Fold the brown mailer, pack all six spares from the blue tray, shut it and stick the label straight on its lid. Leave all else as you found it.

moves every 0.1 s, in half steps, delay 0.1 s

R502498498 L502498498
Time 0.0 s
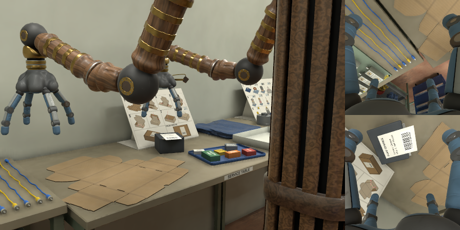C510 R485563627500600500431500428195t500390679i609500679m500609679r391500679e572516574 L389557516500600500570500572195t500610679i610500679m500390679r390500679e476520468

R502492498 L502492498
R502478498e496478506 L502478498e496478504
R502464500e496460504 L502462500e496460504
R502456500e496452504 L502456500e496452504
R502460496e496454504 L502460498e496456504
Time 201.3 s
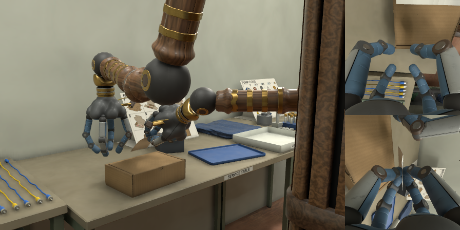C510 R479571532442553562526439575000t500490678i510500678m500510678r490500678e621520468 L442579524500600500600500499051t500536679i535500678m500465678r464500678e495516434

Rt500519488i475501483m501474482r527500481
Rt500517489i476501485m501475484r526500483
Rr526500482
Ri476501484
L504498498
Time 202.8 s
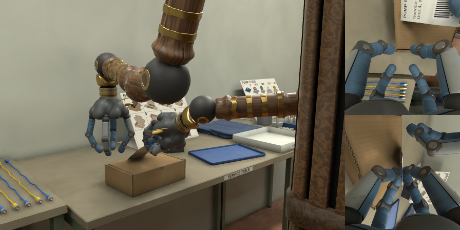C510 R478579530442554561525440576001t500490678i510500679m500510679r490500679e620520469 L445580527500600500600500499051t500536679i535500678m500465678r464500678e494515435

R510528495492500494500r526500482 L547508555
R508526492492500492500 L547508553502500500500
R506524492491500491500 L547512551
R504514494t500519487i475501483m501474482r527500480 L547518547
Rt500518489i477501485m501476484r526500482 L546522539
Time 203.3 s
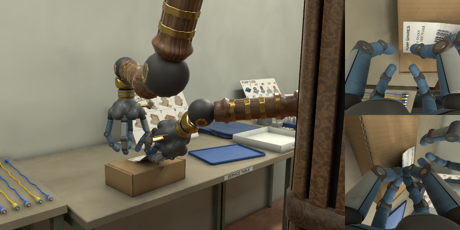C510 R480587529446563557521445581000t500490678i511500678m500510679r490500679e619521470 L458584542500600499600500499051t500536679i535500678m500465678r464500678e494512444

L531514522
Rt500518488
hold
hold
hold
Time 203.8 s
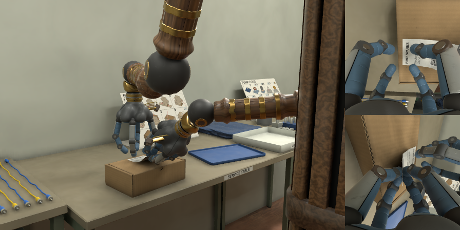C510 R480587529446563556521445581000t500490678i511500679m500510679r490500679e619521470 L463586546500600500600500498051t500536679i535500678m500465678r464500678e495511447

hold
L502510500
L504522500
L504524498
L502518498
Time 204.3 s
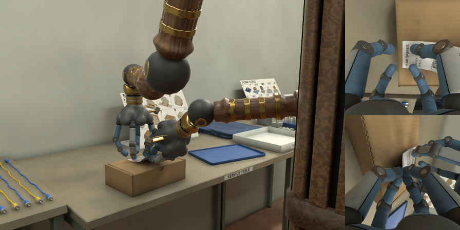C510 R480587529446563556521445581000t500490678i511500679m500510679r490500679e619521470 L463590547500600500600500498051t500536679i535500678m500465678r464500678e495511447

Rt499519487i475501484m502474482r528500480 L500512498
Rt499522485i472501481m502471479r531500477 L500512498
Rt499524483i469501477m501468476r534500474 Lr500500501
Rt499525482i467501476m501466474r535500472
Rt500504496i491500494m501490493r512500492 Lt500501501
